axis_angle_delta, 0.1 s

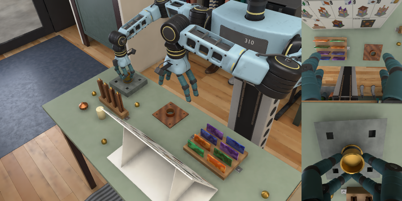R 316 -530 71, 0 0 -100, -2 100 0, 35, tips 19 -24 131, 19 27 131, -19 7 126, -19 -7 126. L 408 -52 314, 0 0 -100, 0 -100 0, 112, tips 19 66 131, 19 -66 131, -19 -66 131, -19 66 131. Base. Camera 902 434 895, -45 -59 -67, -74 67 -10

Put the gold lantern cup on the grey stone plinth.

right position: -0.1 0.0 -0.5; gripper: 2.0; thumb: 0.0 1.2 -0.4; index: 0.0 -2.0 -0.6; middle: 0.0 -0.1 0.0; ring: 0.0 0.1 0.0
left position: 0.0 0.0 0.0; rotation: -0.67 -0.74 -0.05 0.1
base: 0.0 0.0 0.0
